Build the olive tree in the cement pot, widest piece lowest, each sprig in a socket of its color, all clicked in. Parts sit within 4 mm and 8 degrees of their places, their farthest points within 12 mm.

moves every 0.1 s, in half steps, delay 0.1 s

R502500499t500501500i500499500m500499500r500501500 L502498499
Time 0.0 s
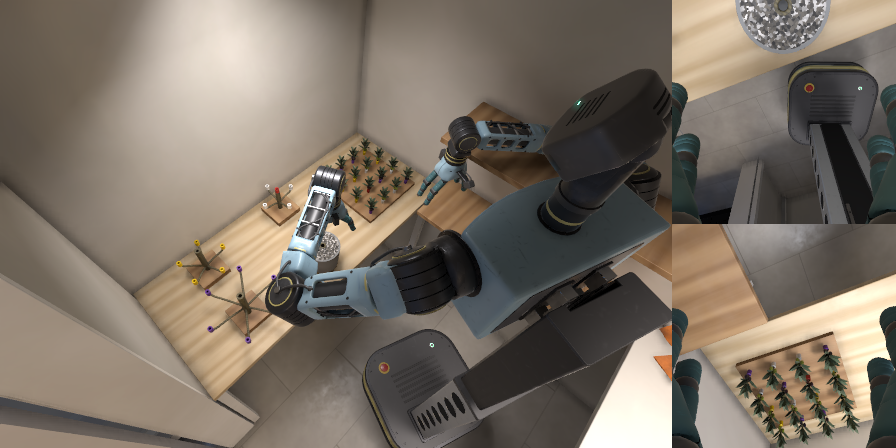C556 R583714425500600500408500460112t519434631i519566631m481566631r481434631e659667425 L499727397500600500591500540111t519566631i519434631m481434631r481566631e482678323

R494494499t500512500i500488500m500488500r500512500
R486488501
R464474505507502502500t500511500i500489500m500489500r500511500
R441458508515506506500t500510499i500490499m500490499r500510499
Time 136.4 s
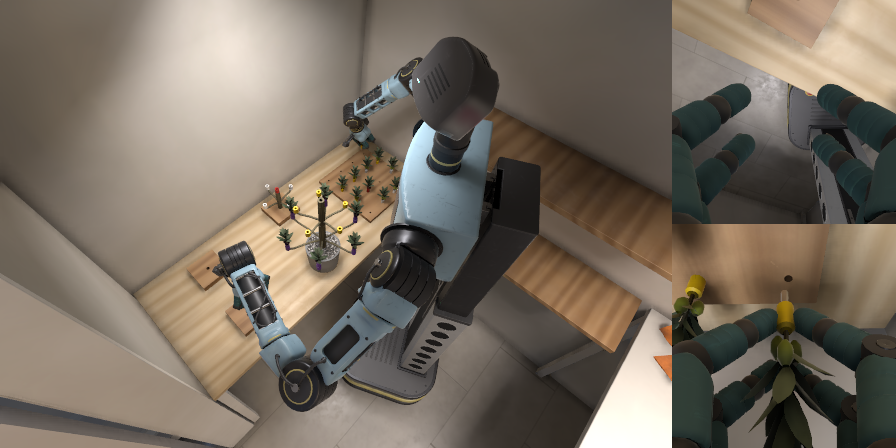C556 R533773537530590530429500571005t519491630i519512631m481504628r481493628e567670501 L447738349500600500532500595039t519528631i519472631m481472631r481528631e490691286

R432420399t500517491i500473484m500481488r500519489
R431420394i500472484
R431422391r500519489
R428422391t500517491r500520488
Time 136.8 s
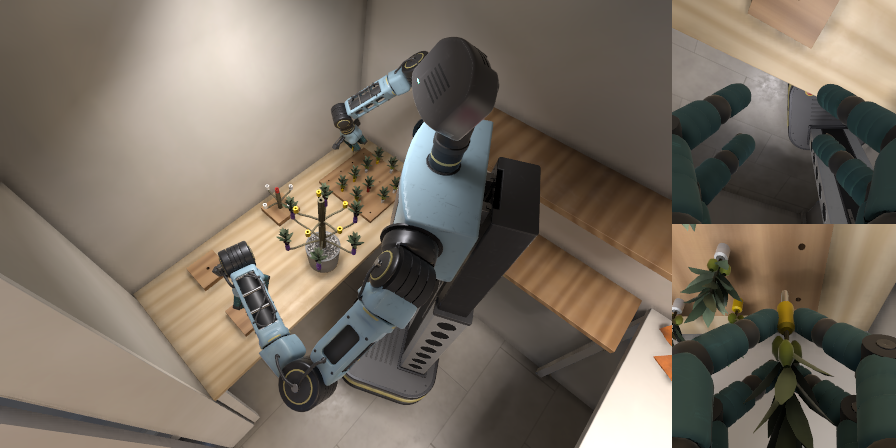C556 R522761521530590530429500571004t519491630i519511630m481503628r481493628e568666502 L447738349500600500532500595039t519528631i519472631m481472631r481528631e490691286

R430422390i500472483m500480487e462492499
R430422390500504500500e450492498
R432424389500508500500
R433426387500510500500i500471483
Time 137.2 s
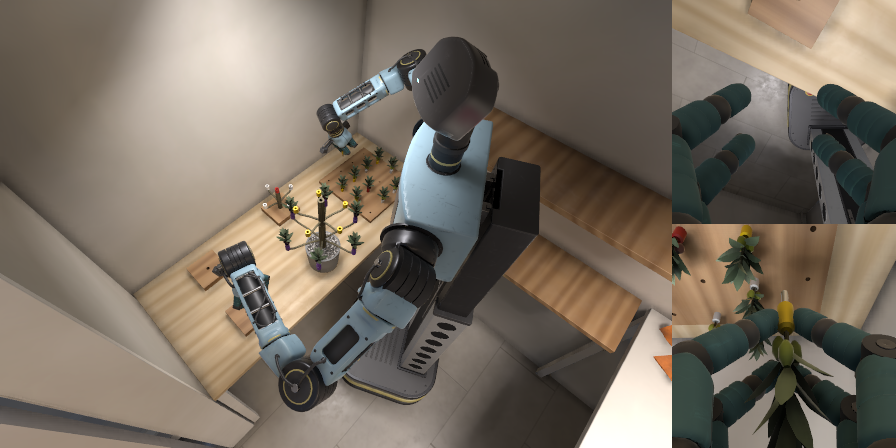C556 R511749504530591530430499572004t519491630i519511630m481503628r481493628e562665502 L447738349500600500532500595039t519528631i519472631m481472631r481528631e490691286

R435426386499512498500
R434428385499514498500
R435430383499514498500
R437432382499516498500
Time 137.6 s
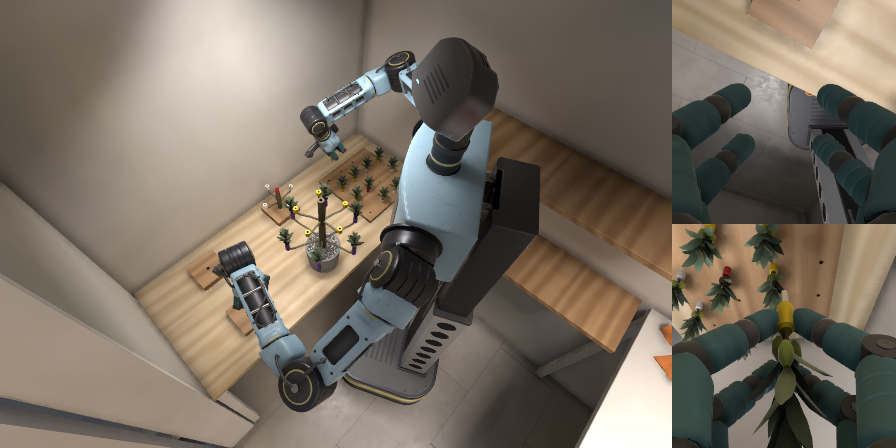C556 R502739488532590528435499576004t519491630i519511630m481503628r481493628e554665500 L447738349500600500532500595039t519528631i519472631m481472631r481528631e490691286

R440434380500516500500e410496466
R441436378500516500500e403480459
R445440376500514500500e398458453
R448442374500514500500e396446444
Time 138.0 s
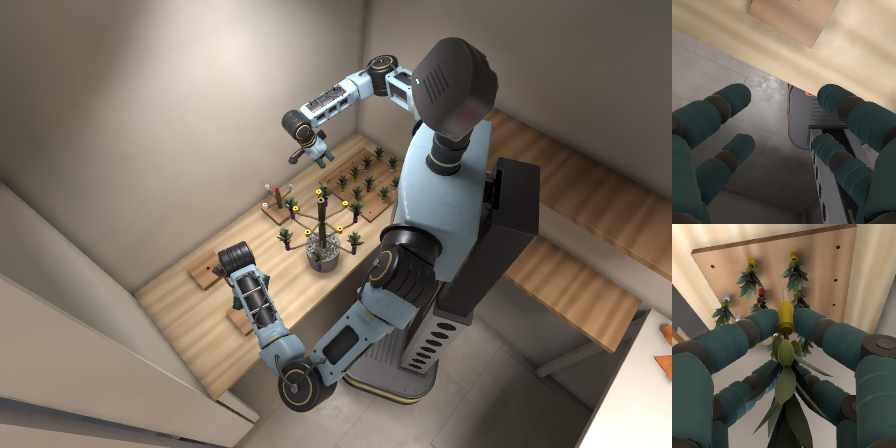C556 R492729469534590525441499581004t519491630i519511630m481503628r481493628e540665495 L447738349500600500532500595039t519528631i519472631m481472631r481528631e490691286

R449446372500516500500e399444434
R454450369500516500500e405450427
R457452366498514501500e414454422
R460454364498512501500e420458416
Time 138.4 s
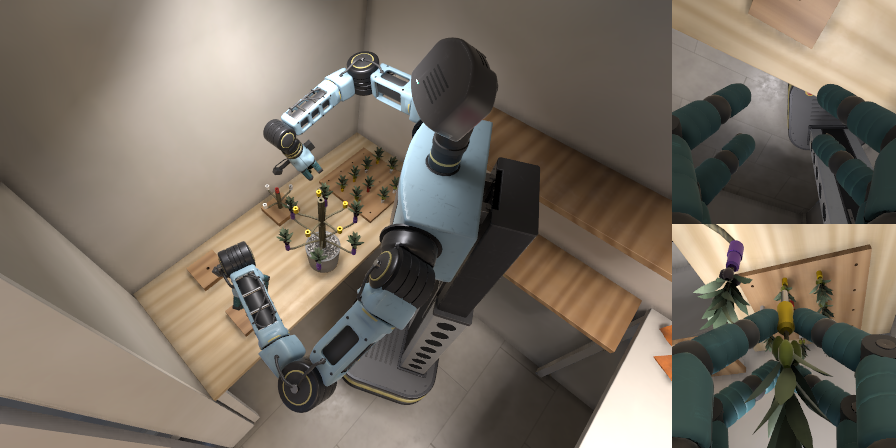C556 R483719445537590523449499586004t519491630i519511630m481503628r481493628e520655482 L447738349500600500532500595039t519528631i519472631m481472631r481528631e490691286

R463454367498510501500e425468406
R466454374e434464405
R469456388e447462409
R476464413
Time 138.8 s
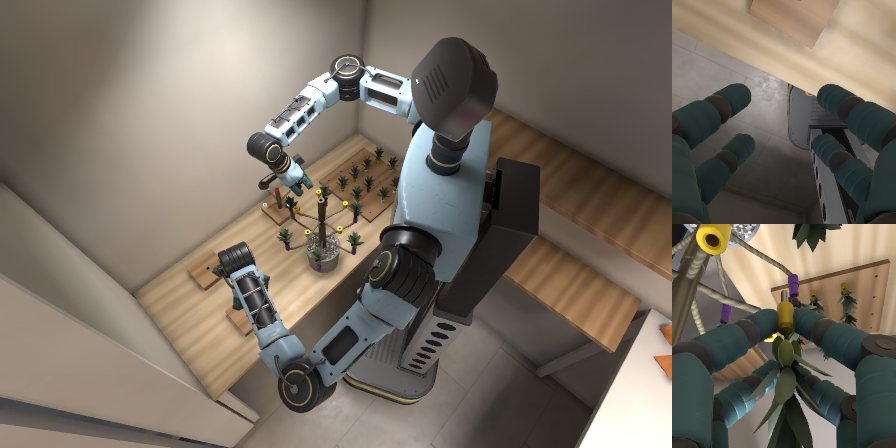C556 R478713427537590521452499588004t519491630i519511630m481503628r481493628e512651471 L447738349500600500532500595039t519528631i519472631m481472631r481528631e490691286

R484474439
R492484466
hold
hold
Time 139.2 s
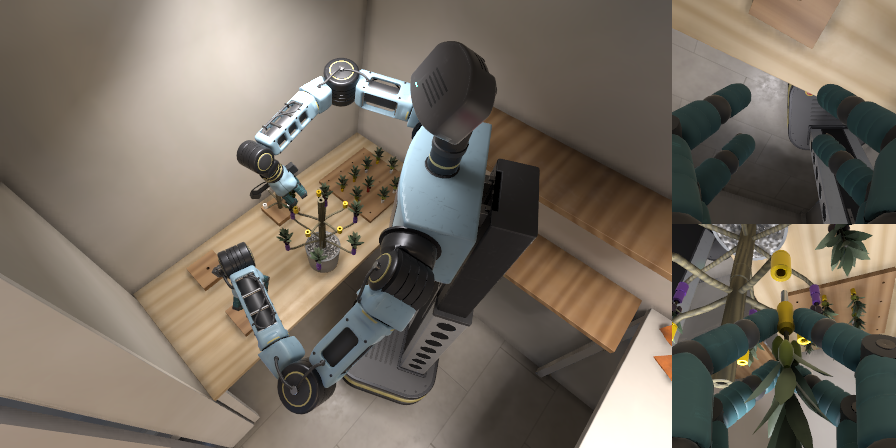C556 R475709417537590521453499588004t519491630i519511630m481503628r481493628e507647460 L447738349500600500532500595039t519528631i519472631m481472631r481528631e490692286

hold
R503498500
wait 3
R504500505
hold
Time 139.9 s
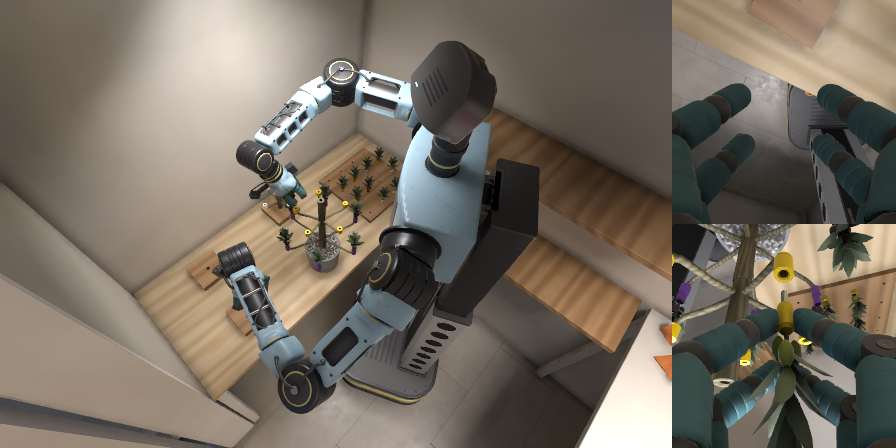C556 R475709416537591521453500588004t519491630i519511630m481503628r481493628e507647460 L447738349500600500532500595039t519528631i519472631m481472631r481528631e490692286

hold
hold
R504500502
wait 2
R507512502
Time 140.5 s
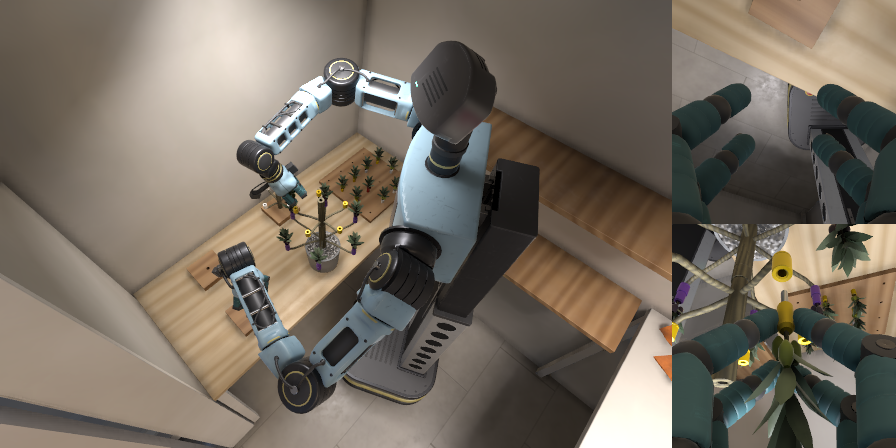C556 R475709417537591521453500588004t519491630i519511630m481503628r481493628e507647461 L447738349500600500532500595039t519528631i519472631m481472631r481528631e490692286

R510522503
R510530503
R507528502
R504526502
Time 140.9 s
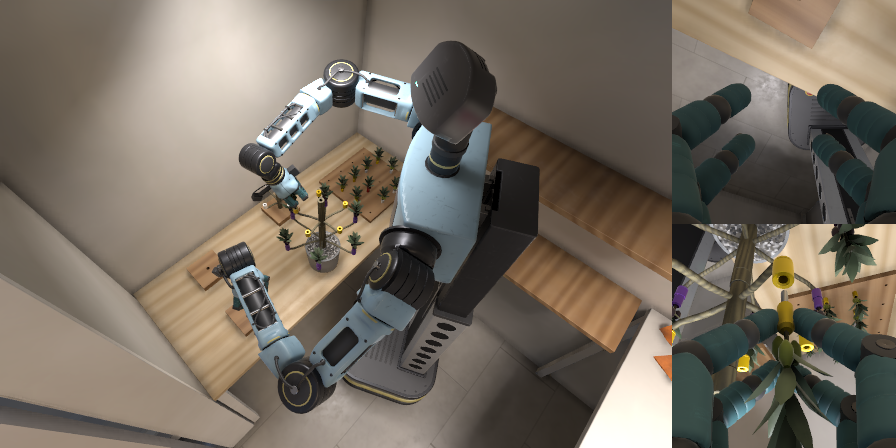C556 R476712417537591521453500588004t519491630i519511630m481503628r481493628e507648461 L447738349500600500532500595039t519528631i519472631m481472631r481528631e490692286

R503524500
R503524500
R503524500
R504522502
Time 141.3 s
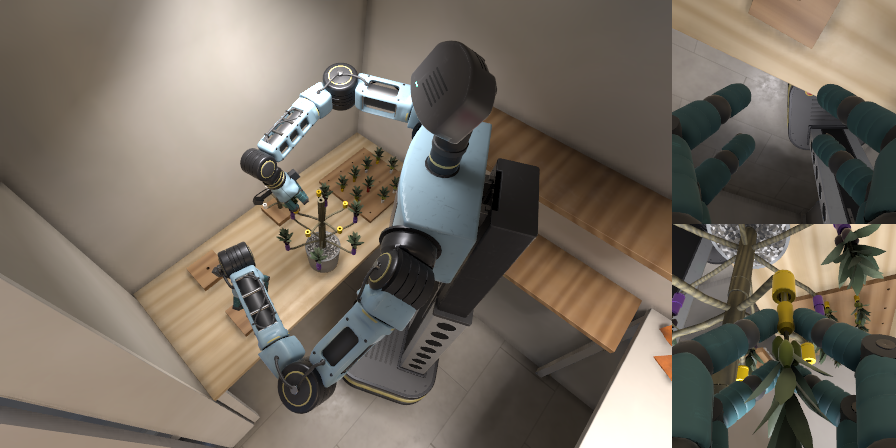C556 R476716417537590521453500588004t519491630i519511630m481503628r481493628e507650461 L447738349500600500532500595039t519528631i519472631m481472631r481528631e490692286

R504518502
R504512502
Rt500518490i500470481m500479486r500521486
R502500503t500520490i500469480m500478485r500522486
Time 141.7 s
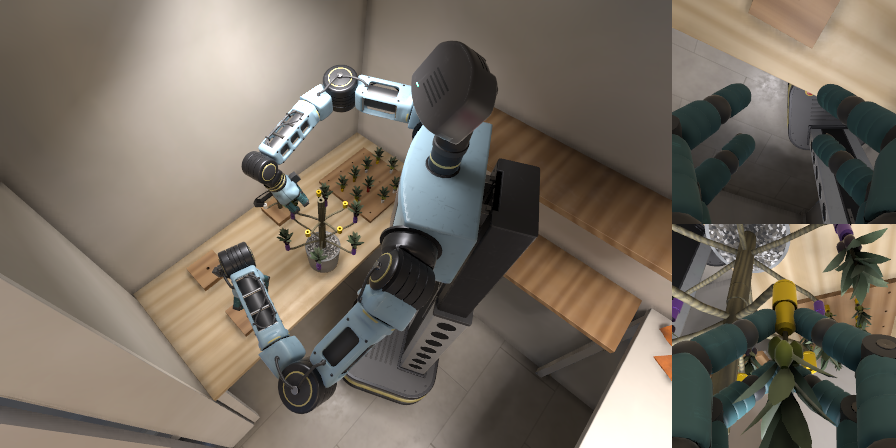C556 R476718417537591521453499588005t518490630i519511630m481503628r481493628e507652461 L447738349500600500532500595039t519528631i519472631m481472631r481528631e490692286

R502492503i500468479m500477484r500523485
Rt500522488i500466477m500475482r500525483
hold
R503494500m500476483r500525484
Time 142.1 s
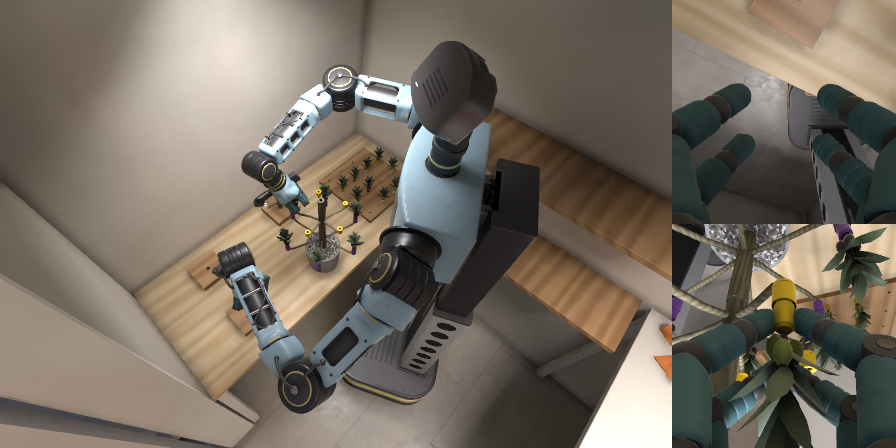C556 R476718417537591520453500588006t518489630i519511630m481503628r481493628e507652461 L447738349500600500532500595039t519528631i519472631m481472631r481528631e490692286

Ri500467478
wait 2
R503498500t500512495i500482491m500487493r500513493
Rt499500500i500499500m500499500r500499500
R503500500t500498500i500502500m500502500r500498500
Rt500496500i500504500m500504500r500496500
Rt500493500i500506500m500510501r500494501
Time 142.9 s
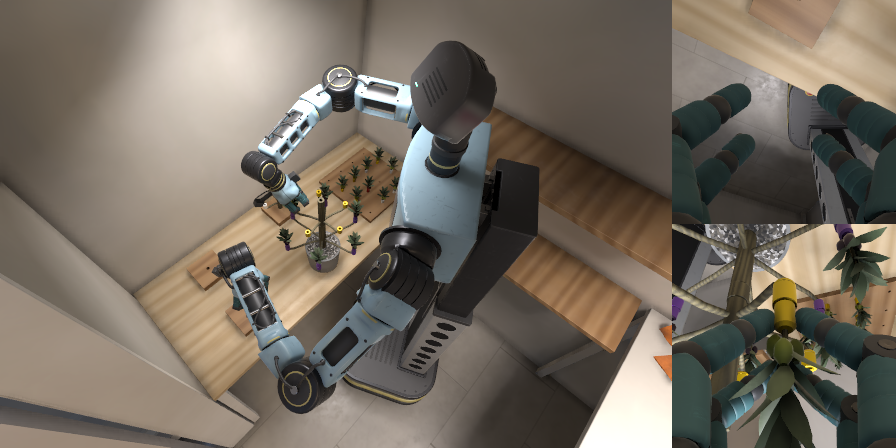C556 R476718417537590521453499588010t518488631i519514631m481505628r481491628e507652461 L447738349500600500532500595039t519528631i519472631m481472631r481528631e490692286

R505498504t500493500i500507500m500511502r500493502
R513490507t500495500i500504500m500510502r500493502
R525482513t500495500i500505500m500511502r500491502
R539470521t500488500i500511500m500516501r500484501
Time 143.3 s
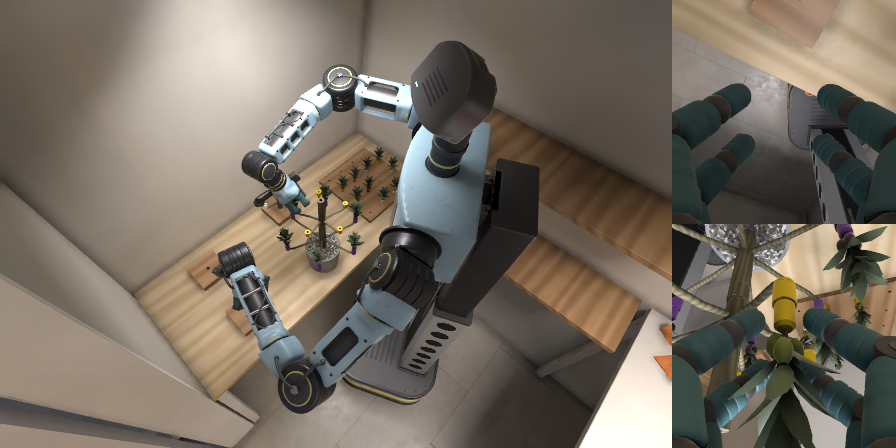C556 R477717417537591521453499588024t518480631i519520631m481515630r481484630e507651462 L447738349500600500532500595039t519528631i519472631m481472631r481528631e490692286

R549466528i500511500m500514501r500486501
R547472545e530480552
R543484563499502498500m500505500e538482559
R543498588r500496500
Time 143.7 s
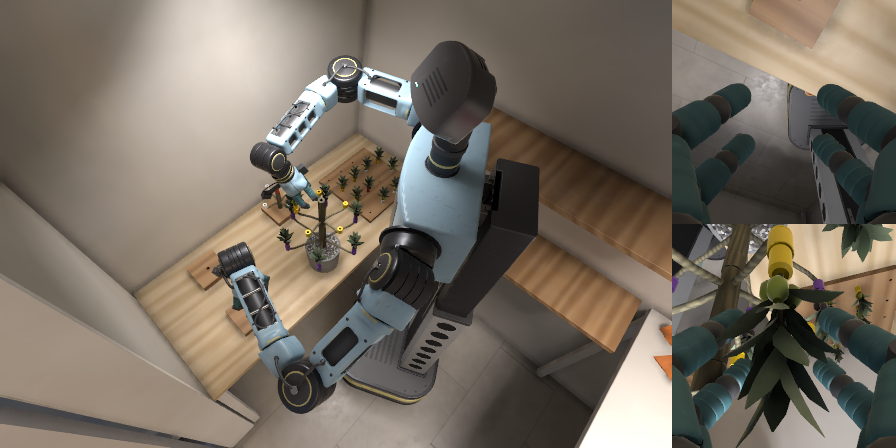C556 R482713421537591520453499588044t518470631i519530631m481529631r481473631e510649468 L447738349500600500532500595039t519528631i519472631m481472631r481528631e490692286

R547508613499504498500
R549518629
R548526637502504499500
R547536636502506499500
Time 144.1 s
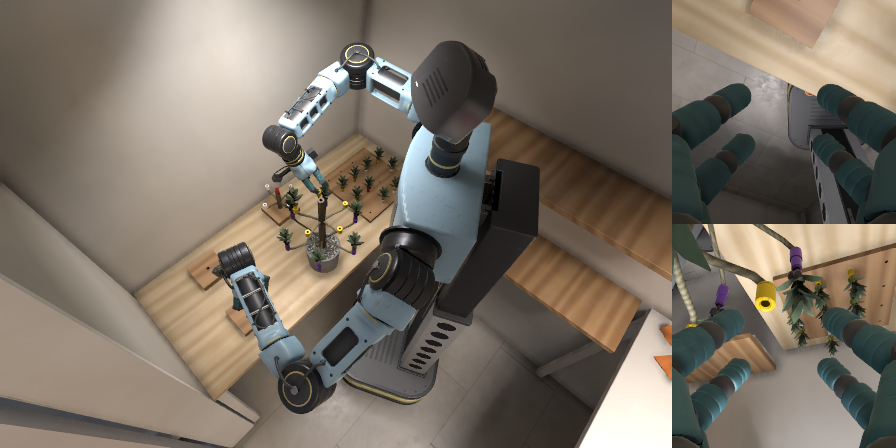C556 R490714440537591519454500589046t518469631i519531631m481531631r481469631e523648484 L447738349500600500532500595039t519528631i519472631m481472631r481528631e490692286

R546546634e586514565
R543558628502506499500e579514553
R543570624
R541582615500506500500
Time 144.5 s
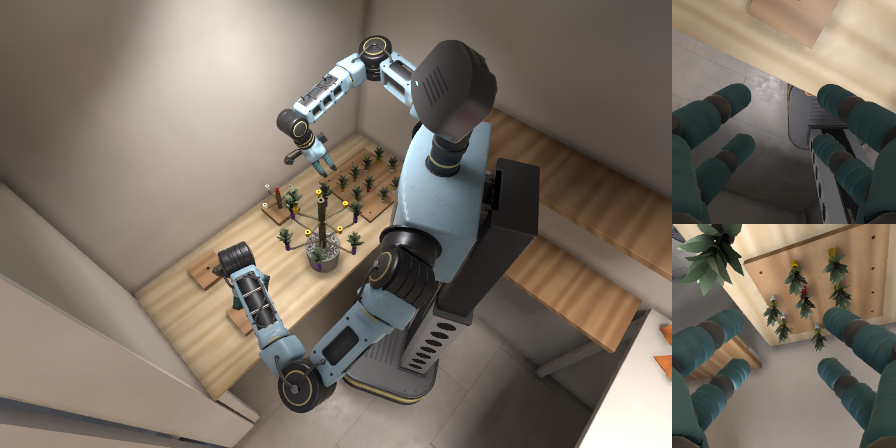C556 R495721458538591518457500590046t518469631i519531631m481531631r481469631e533650492 L447738349500600500532500595039t519528631i519472631m481472631r481528631e490692286

R539592609
R540600601501504502500
R542606594503504500500
R544610590e530532510
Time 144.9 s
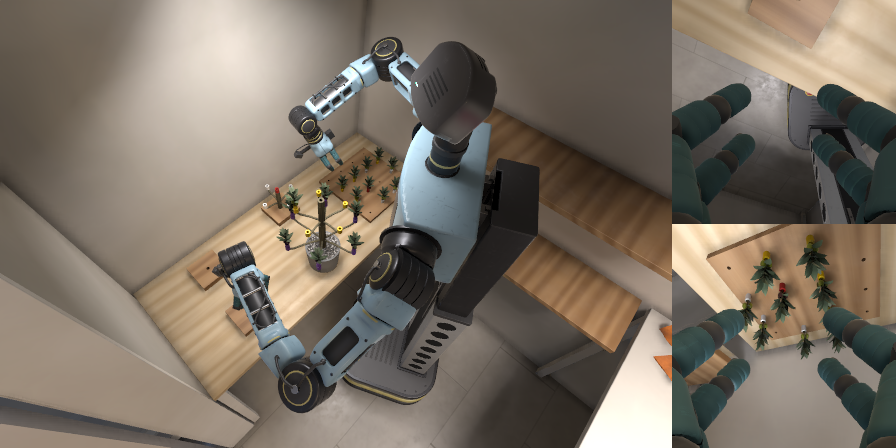C556 R501735476539591516460501591046t518469631i519531631m481531631r481469631e543655498 L447738349500600500532500595039t519528631i519472631m481472631r481528631e490692286

R546612586e518532504
R546604579
R544592570
R536572553
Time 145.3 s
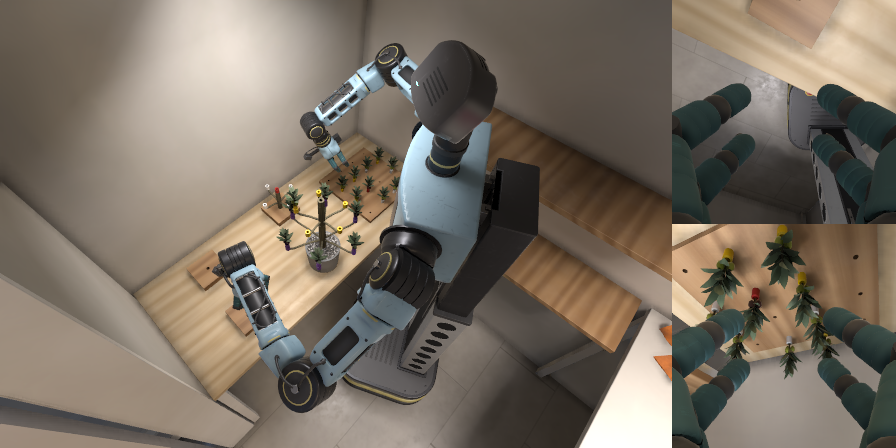C556 R508754492540590516461501592046t518469631i519531631m481531631r481469631e547661499 L447738349500600500532500595039t519528631i519472631m481472631r481528631e490691286

R527550538
R517528522
hold
hold
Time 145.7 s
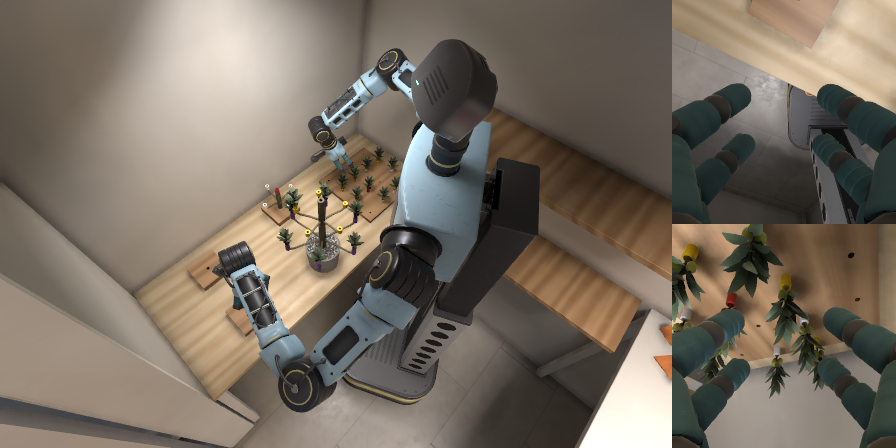C556 R512762498540590517461500592046t518469631i519531631m481531631r481469631e549664499 L447738349500600500532500595039t519528631i519472631m481472631r481528631e490691286

hold
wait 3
R500500497
R499500496
hold
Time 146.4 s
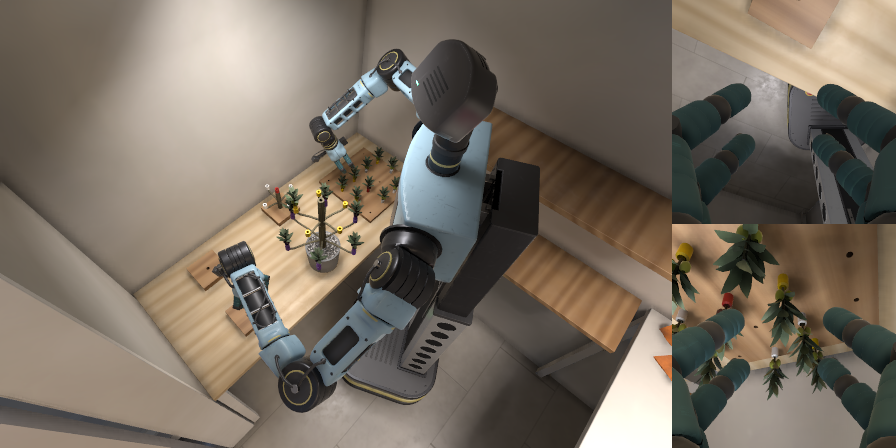C556 R512762498539590517461500592046t518469631i519531631m481531631r481469631e549664499 L447738349500600500532500595039t519528631i519472631m481472631r481528631e490691286

hold
hold
hold
R512504503
R523512507
